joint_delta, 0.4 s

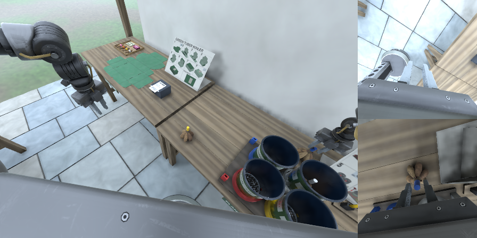R joints 84 31 132 43 58 23 46, 510 -655 114, 0 1 -100, -62 -78 0, 32. L joints 121 55 -128 114 -72 11 35, 459 410 309, 0 0 -100, 94 -34 0, 26. Torso joints 824. Base. Camera 124 10 751, 60 9 -80, 14 -99 0

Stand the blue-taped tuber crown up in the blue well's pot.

R482503493480510483517468 L500499500500499501501500 B500500500
